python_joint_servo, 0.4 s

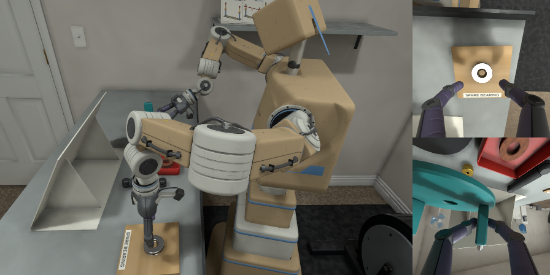R joints 112 15 -111 117 -38 -43 56, 487 10 170, 71 49 -50, -57 82 0, 11, tips 0 -13 145, 0 14 146. L joints 132 56 -133 110 -75 17 66, 356 411 84, 0 0 -100, -31 95 0, 67, tips 0 42 146, 0 -41 146. Torso joints 456. Base. Camera 157 812 653, 13 -83 -54, -98 -18 4
right.servo_j([1.961, 0.265, -1.937, 2.036, -0.664, -0.746, 0.981])
right.gripper.move(0.011)
right.move_thumb(0.000, -0.013, 0.145)
right.move_index(0.000, 0.014, 0.146)
left.servo_j([2.306, 0.982, -2.319, 1.923, -1.311, 0.296, 1.150])
left.gripper.move(0.067)
left.move_thumb(0.000, 0.042, 0.146)
left.move_index(0.000, -0.041, 0.146)
torso.move(0.456)
base.move(0.000, 0.000, 0.000)

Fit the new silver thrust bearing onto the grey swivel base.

right.servo_j([1.964, 0.261, -1.936, 2.036, -0.671, -0.747, 0.986])
right.gripper.move(0.000)
right.move_thumb(0.000, 0.019, 0.123)
right.move_index(0.000, -0.030, 0.116)
left.servo_j([2.266, 0.994, -2.325, 1.929, -1.282, 0.257, 1.152])
left.move_index(0.000, -0.042, 0.146)
